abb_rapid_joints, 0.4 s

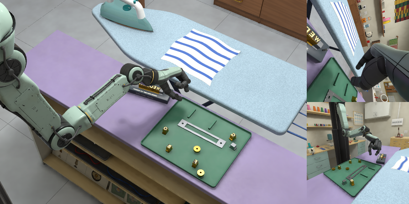R joints -15 8 93 -28 -48 -11, 696 65 118, 39 -48 -79, 89 41 19, 15, tips 20 32 148, 20 80 150, 8 52 89, -13 48 80. Torso joints 762. Camera 43 -875 1408, 31 57 -76, 87 -49 -1
MoveAbsJ [-14.7,7.9,92.9,-28.1,-47.6,-10.7], vmax, fine, tool0;
g_MoveTo 14.6;
Set_thumb [19.6,32.2,148.3];
Set_index [20.2,79.8,150.0];
Set_middle [8.2,51.9,89.0];
Set_ring [-13.3,48.3,79.5];
Set_torso [761.9];

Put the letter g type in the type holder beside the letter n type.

MoveAbsJ [-5.3,14.4,83.9,-27.3,-45.8,-12.3], vmax, fine, tool0;
g_MoveTo 14.4;
Set_thumb [19.4,31.9,148.3];
Set_index [19.8,79.5,150.0];
Set_middle [8.2,52.0,89.3];
Set_ring [-13.3,48.5,79.7];
